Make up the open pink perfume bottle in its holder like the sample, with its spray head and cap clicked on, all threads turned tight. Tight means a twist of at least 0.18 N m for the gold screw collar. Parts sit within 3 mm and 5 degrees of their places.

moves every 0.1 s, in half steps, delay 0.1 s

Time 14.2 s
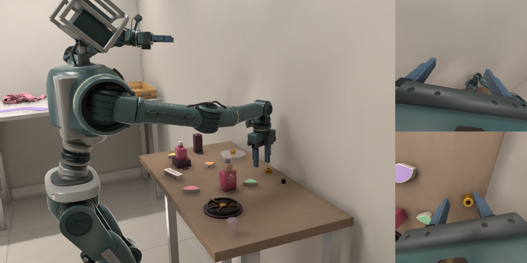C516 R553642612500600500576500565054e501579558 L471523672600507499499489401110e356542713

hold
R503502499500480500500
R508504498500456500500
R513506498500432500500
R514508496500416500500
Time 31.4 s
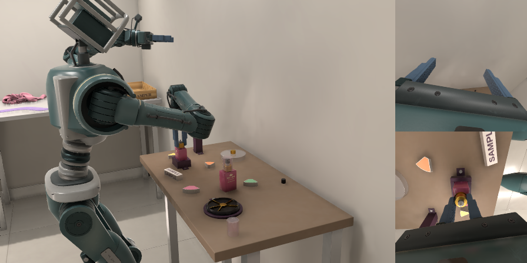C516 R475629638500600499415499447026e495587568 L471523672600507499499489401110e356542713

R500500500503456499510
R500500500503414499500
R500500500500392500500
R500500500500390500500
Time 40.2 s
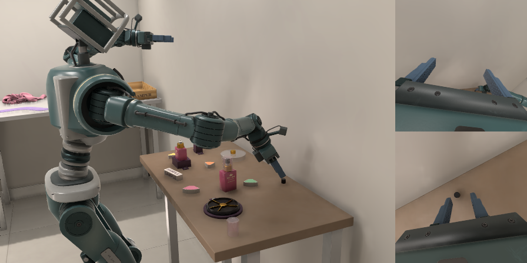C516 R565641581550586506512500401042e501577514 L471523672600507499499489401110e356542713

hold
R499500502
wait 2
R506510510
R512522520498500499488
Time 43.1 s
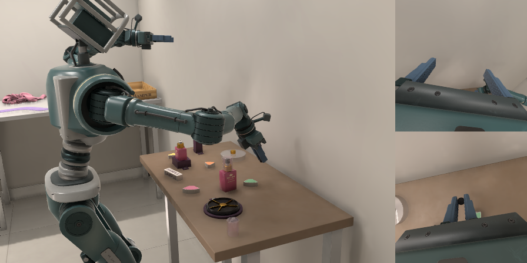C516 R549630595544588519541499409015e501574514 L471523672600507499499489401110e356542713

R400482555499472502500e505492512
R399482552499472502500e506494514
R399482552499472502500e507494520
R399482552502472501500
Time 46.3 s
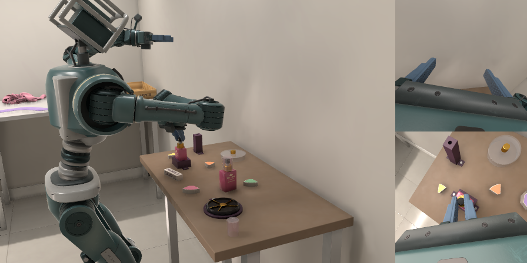C516 R475622640522585548591500458015e504575551 L471523672600507499499490401110e357542713

R501530498
R501516498
R501502498
R501494498
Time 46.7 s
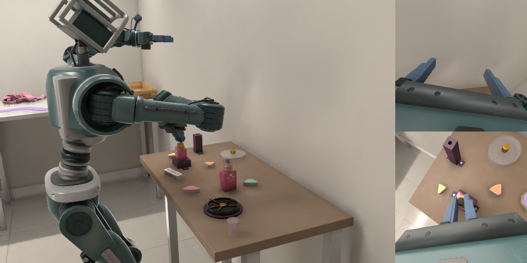C516 R475622640522585548591500458015e504576550 L471523672600507499499489401110e357542713

R500486500
R500486500
hold
hold
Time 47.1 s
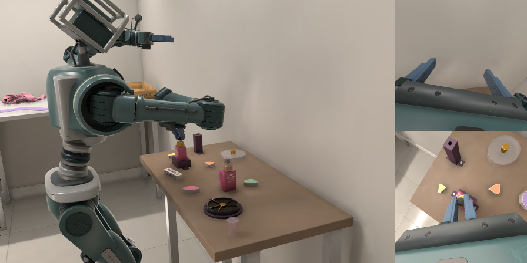C516 R475621640522586546591500458015e504575551 L471523672600507499499489401110e356542713

R500504500
R500508500e501498498
R500508500
R500502500500500500516
hold
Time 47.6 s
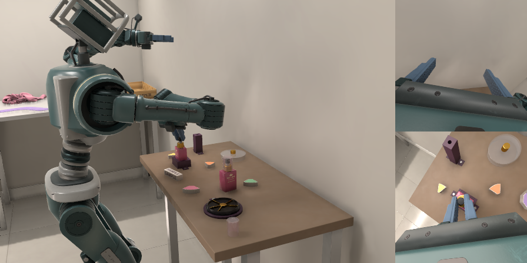C516 R475622640522586546591500458015e504574551 L471523672600507499499489401110e356542713

hold
hold
R499496497500500500532
R495478488
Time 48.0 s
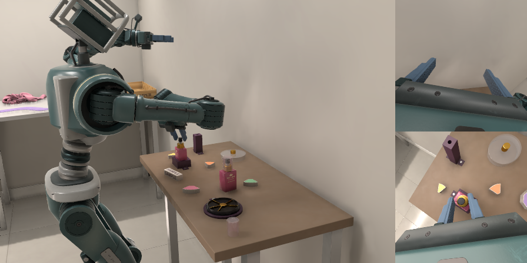C516 R475622640521586546591500458031e504574551 L471523672600507499499489401110e357542713

R494454477500502500500
R501438455499508502500
R516436436497512505500
R534462416497512505500
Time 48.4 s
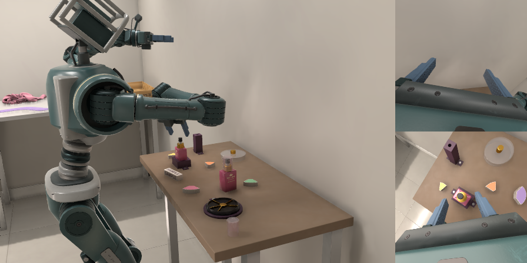C516 R475614635522586546590500456063e505570548 L471523672600507499499489401110e357542713

R550492404497512505500
R559514400498512504500e490500372
R559518400498510504500
R558518402498510504500
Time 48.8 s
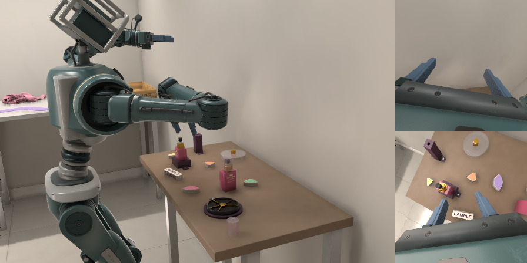C516 R484610616523587543586503448063e505568526 L471523672600507499499489401110e357542713

R554518400498510504500
R552518396496512503500
R548516394496512503500
R542514393497516505500
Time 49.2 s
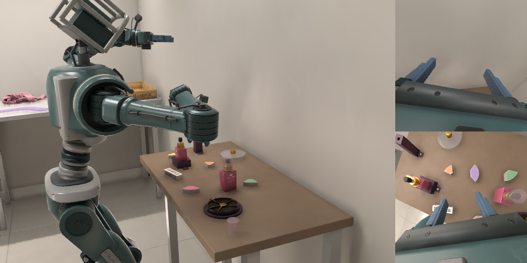C516 R495614595524589540582503442063e495569499 L471523672600507499499489401110e356542713

R539516389496522507500
R534514387493536508500
R529514384493550510500
R523512381491558509500
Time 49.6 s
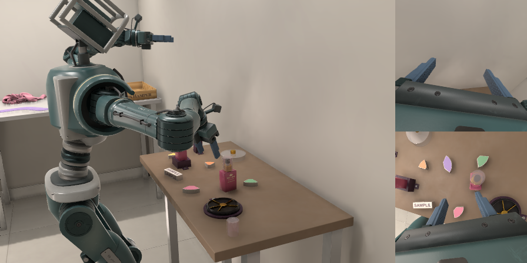C516 R503617572526591533571505429063e479567480 L471523672600507499499489401110e356542713

R517512380491558509500
R513510380492558507500
R510508380494560503500
R508508379493560501500
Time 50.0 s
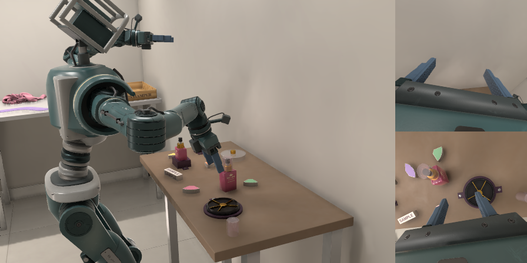C516 R507619547531594516536504407063e464563469 L471523672600507499499489401110e356542713

R506508378494558499500e422484472
R508514379495560497500e425490475
R511520383495562493500
R514542398494564490500
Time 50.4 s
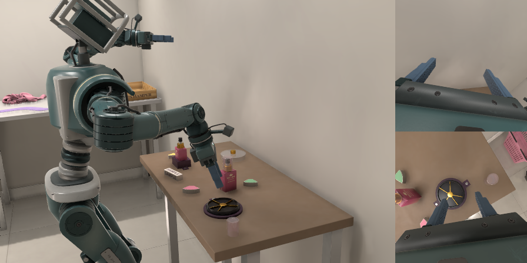C516 R509621522534594498494500400063e447560462 L471523672600507499499489401110e357542713

R517562418495562488500
R516564449497550489500
R512552473498534492500
R507530490498518495500
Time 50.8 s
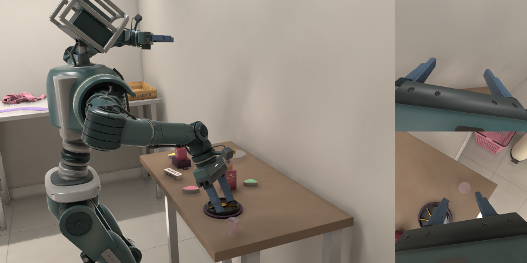C516 R511630505536591481456499410063e445558462 L471523672600507499499489401110e356542713

hold
hold
hold
hold
R506512494
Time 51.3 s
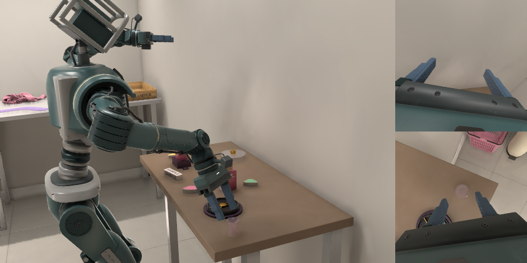C516 R513635503537590476446500416063e447559463 L471523672600507499499489401110e356542713

R512524486
R514534483
R514534487500500500488
R514532491
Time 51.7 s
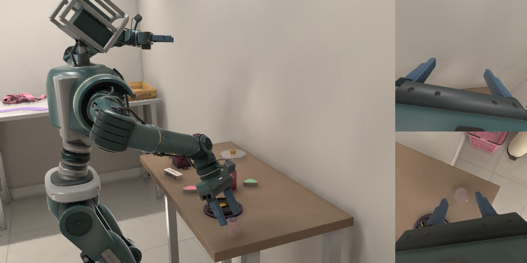C516 R515639501537590476446500416063e449560463 L471523672600507499499489401110e356542713

R513528493
R507516495
hold
R500500500
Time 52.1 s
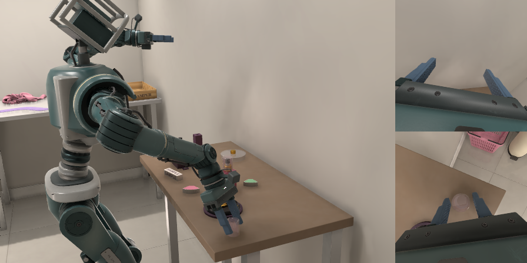C516 R517645500537590476446500416051e452561464 L471523672600507499499489401110e356542713

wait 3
R500500500500500500460
R500500500500500500460
R500500500500500500460
R500500500500500500460
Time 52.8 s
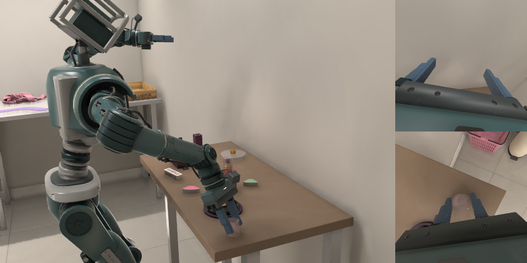C516 R517645499537590476446500416036e452561464 L471523672600507499499489401110e356542713

hold
hold
R498486504499494502500
R496462512500486504500
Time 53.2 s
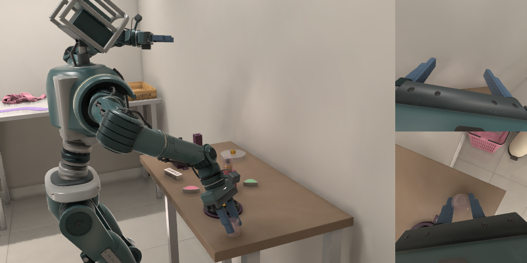C516 R517645500537590476446500416034e452561464 L471523672600507499499489401110e356542713

R490448535501474507500
R478454570501464512500
R469466599500456513500
R468474610500454513500
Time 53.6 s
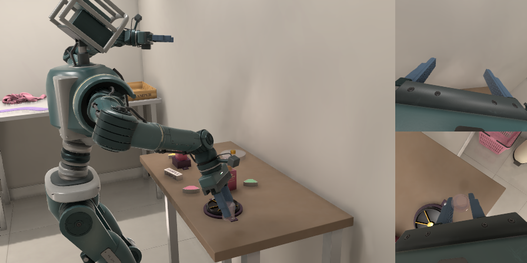C516 R514636510535592484465497406034e450559463 L471523672600507499499489401110e356542713

R468478610501456512500
R465478611503456511500
R465478611504456509500
R465478611502456508500
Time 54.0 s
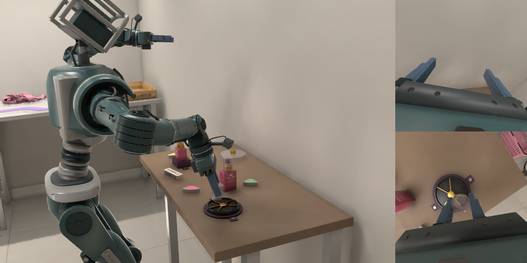C516 R507631533531595495497496400034e460563467 L471523672600507499500489401110e357542713

R467478612502456505500e580516545
R467478612504456505500
R466478609505454503500
R464478608505454503500
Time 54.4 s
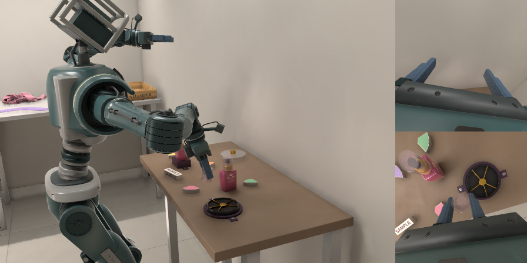C516 R500626556527596507529499404034e475566476 L471523672600507499500489401110e357542713

R465476611505456503500
R467476612504456500500e573502587
R467478612505456498500e567496591
R465478611508456498500
